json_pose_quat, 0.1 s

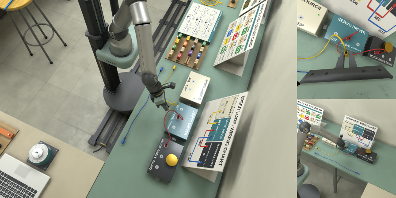R 488 -316 132, 47 -6 -88, 43 -86 29, 13. Camera 601 -794 1198, -19 41 -90, 91 42 0
{"arm": {"position": [0.488, -0.316, 0.132], "rotation": [0.093, 0.937, 0.251, 0.227], "gripper": 0.013}}

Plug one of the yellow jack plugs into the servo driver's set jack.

{"arm": {"position": [0.503, -0.300, 0.130], "rotation": [0.069, 0.938, 0.195, 0.278], "gripper": 0.000}}
